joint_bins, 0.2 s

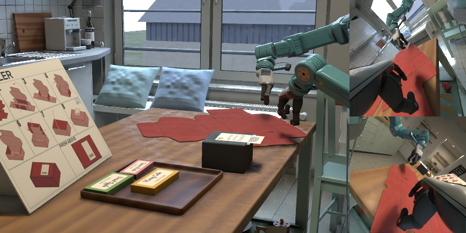R joints 65 59 -70 118 87 -48 -24, 426 -143 904, 4 12 -99, 28 95 13, 22, tips 16 21 106, 17 72 107, 7 44 65. L joints 36 40 -29 117 75 -77 -30, 429 136 905, 4 -11 -99, -25 96 -12, 22, tips 16 -22 106, 17 -72 107, 6 -45 65. Torso joints 286. Base. Camera 873 1628 1253, -6 -98 -21, -100 7 0

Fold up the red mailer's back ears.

128 128 128 128 128 128 128 72 128 128 128 128 128 128 128 128 128 128 128 128 128 128 128 128 73 128 128 128 128 128 128 128 128 128 128 128 128 128
